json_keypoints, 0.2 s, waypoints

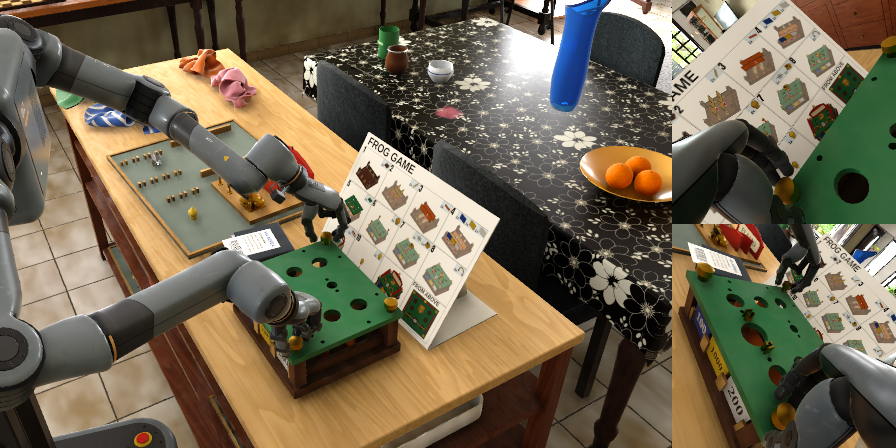R 493 -296 133, -1 -2 -100, 71 70 -2, 32, tips 16 23 123, 26 71 125, 6 71 125, -13 40 67. L 632 -10 134, -1 -1 -100, -99 13 0, 32, tips 17 -23 124, 26 -71 125, 6 -71 125, -13 -40 66. Base. Camera 326 -1125 983, 23 78 -58, 96 -29 -1
{"right": {"points": [493.4, -293.6, 252.7, 473.9, -313.9, 133.1, 511.2, -277.4, 132.2], "thumb": [16.5, 22.6, 123.3], "index": [25.7, 71.3, 124.7], "middle": [5.6, 71.4, 124.7], "ring": [-13.1, 40.0, 66.7]}, "left": {"points": [632.8, -9.0, 254.0, 606.3, -6.8, 134.1, 657.8, -13.3, 133.9], "thumb": [17.0, -22.6, 123.9], "index": [25.7, -71.1, 124.8], "middle": [5.6, -71.0, 124.8], "ring": [-13.1, -40.0, 66.2]}, "base": [0.0, 0.0, 0.000]}

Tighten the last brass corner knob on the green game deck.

{"right": {"points": [495.0, -296.3, 253.5, 485.0, -321.8, 133.8, 503.4, -272.8, 133.2], "thumb": [16.6, 22.5, 123.4], "index": [26.2, 71.6, 124.7], "ring": [-13.1, 40.0, 66.9]}, "left": {"points": [634.2, -10.5, 252.8, 609.9, -19.8, 132.8, 658.5, -1.8, 132.8], "thumb": [17.1, -22.7, 124.0], "index": [25.8, -71.0, 124.8], "middle": [5.6, -71.1, 124.8], "ring": [-13.3, -39.8, 66.5]}}
